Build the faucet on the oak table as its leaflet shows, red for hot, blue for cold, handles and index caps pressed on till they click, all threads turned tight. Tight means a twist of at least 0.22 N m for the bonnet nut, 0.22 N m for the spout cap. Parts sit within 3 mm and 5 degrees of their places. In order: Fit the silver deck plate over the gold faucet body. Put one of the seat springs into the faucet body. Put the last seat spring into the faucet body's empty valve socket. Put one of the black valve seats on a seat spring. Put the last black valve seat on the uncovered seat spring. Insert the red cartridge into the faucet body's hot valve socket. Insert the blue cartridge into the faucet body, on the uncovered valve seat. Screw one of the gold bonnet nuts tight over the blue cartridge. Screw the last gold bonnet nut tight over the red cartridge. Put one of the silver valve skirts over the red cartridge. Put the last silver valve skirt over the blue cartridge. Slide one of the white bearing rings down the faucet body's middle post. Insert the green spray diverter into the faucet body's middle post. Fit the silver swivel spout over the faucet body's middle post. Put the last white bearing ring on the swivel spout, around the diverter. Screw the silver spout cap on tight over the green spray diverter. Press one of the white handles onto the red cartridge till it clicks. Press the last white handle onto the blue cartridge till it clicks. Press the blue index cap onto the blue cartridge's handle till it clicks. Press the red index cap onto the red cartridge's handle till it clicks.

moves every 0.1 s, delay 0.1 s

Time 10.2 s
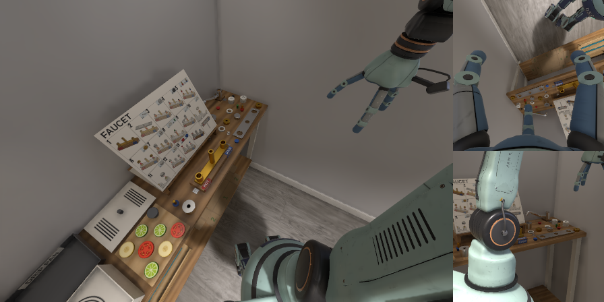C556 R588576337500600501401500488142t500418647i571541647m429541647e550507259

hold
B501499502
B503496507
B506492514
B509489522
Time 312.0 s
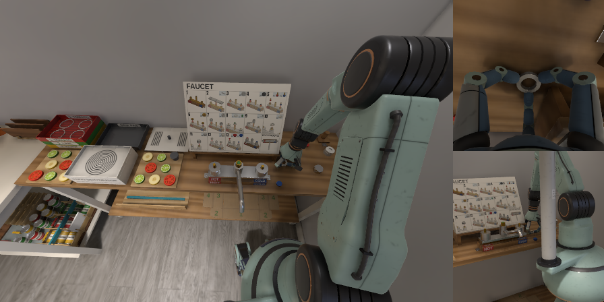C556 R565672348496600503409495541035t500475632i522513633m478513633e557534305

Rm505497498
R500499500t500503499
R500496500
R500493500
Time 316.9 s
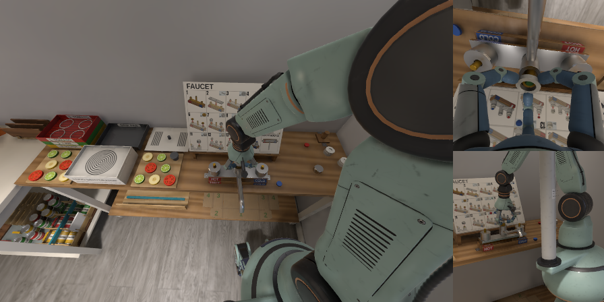C556 R506640329504599515409497542034t500475631i521513631m477512633e533512272

R500501502
R499500502m506497497
R498501501
R498501500
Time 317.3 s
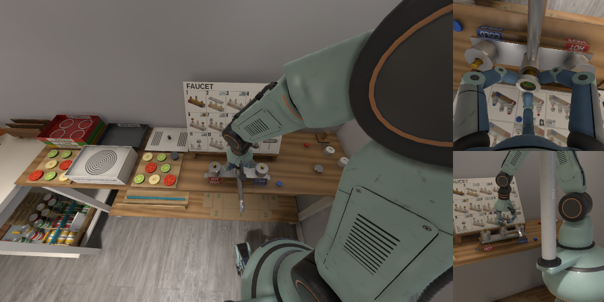C556 R506640329506598520409497542034t500475631i522512632m478512633e532512271

R499501499
R501500498t500502500i496499499m505498498
R502500499
R503500500
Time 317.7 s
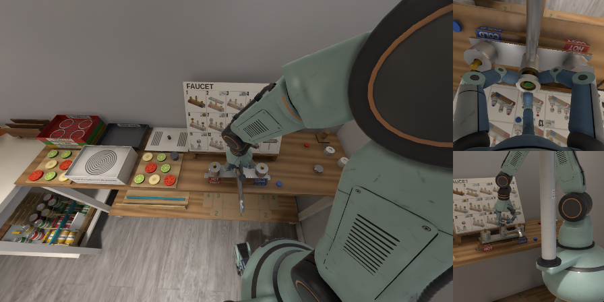C556 R506640329506598520409497542034t500475632i522512632m478512633e532512271

R502501501i496499498
R501501502t500502499i495498498m505497497
R500500503
hold
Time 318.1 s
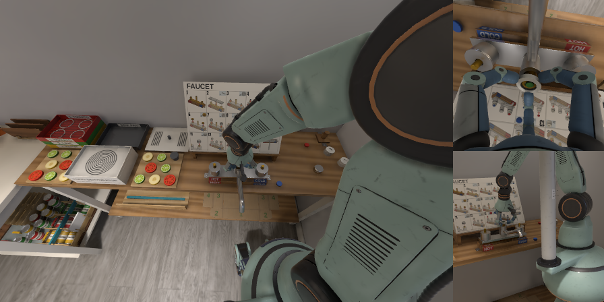C556 R506641329506598520409497542035t500475632i522513633m479513633e532512271

R499501502
R498501501i494499497
R499501500
R501501500
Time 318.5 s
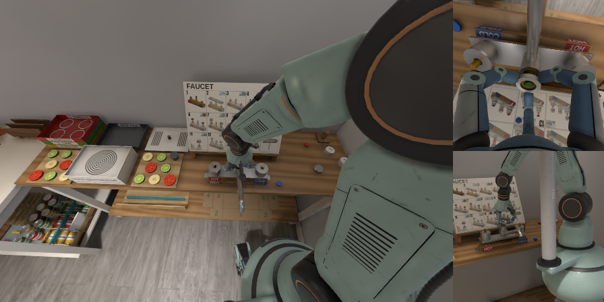C556 R506641329506598520409497542034t500474632i523512633m479512632e532512271

R501501500t500502499i495500498m504498498
Rt500501500i496500499m503499499
Rm504498499
hold
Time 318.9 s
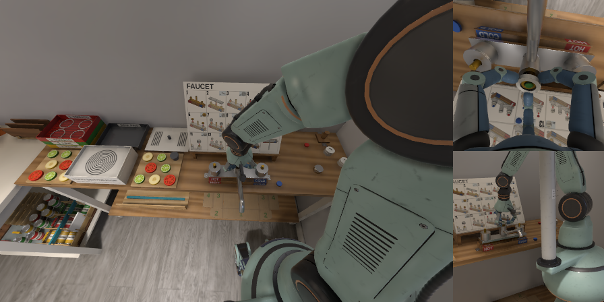C556 R506641329506598520409497542035t500475632i522513632m478512632e532512271

R500502500500500499500t500502499i495499498m505498498
R501507500503501494500t500503499
R501512501506501491500t500502499
R500509501505500494500i496499498m504498498
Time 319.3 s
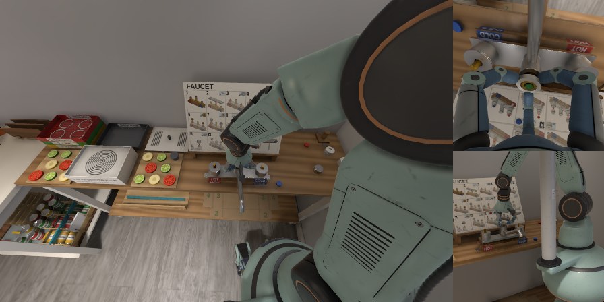C556 R506642329510597521409500542035t500475632i522513632m479513633e530513272

R501506501i498500502
Ri499500504m506498498
Rt500503499
Rt500502499i499500503m505498498
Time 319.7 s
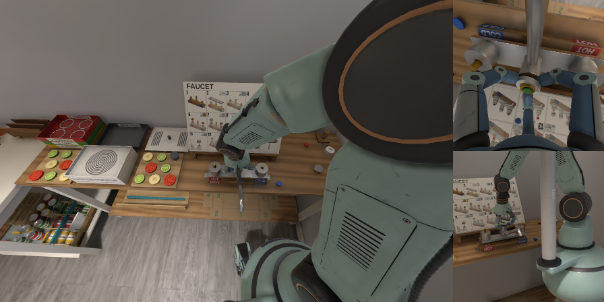C556 R506643329514596526409502542033t500475632i520512628m478512633e528513273

R502503501t500501499i499500501m502499499
R501502501t500499500i501500500m499501500
R501501501500500500500t500496500i502501500m497502500
Rt500494500i503502503m496503500
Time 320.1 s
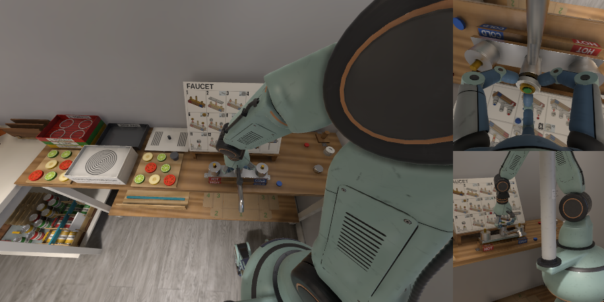C556 R506643329514596526409502542035t500474632i521512627m477513633e529513273

R501500500t500493502i507504507m494504501
Rt500496502i509506510m496502501
Ri512507511m498501501
Ri514508511
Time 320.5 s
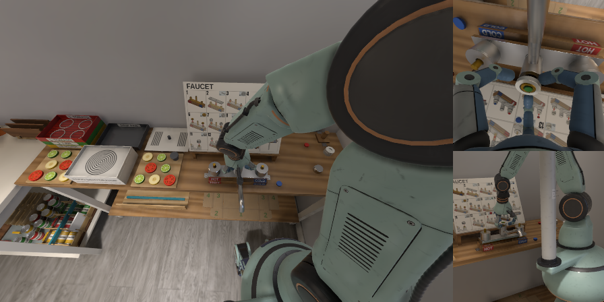C556 R506643329514596526409502542045t500467633i522513630m472516633e529513272

Ri516509510
Ri518509510
Rt500499501i522512511m498501502
R500503500t500499502i524513512
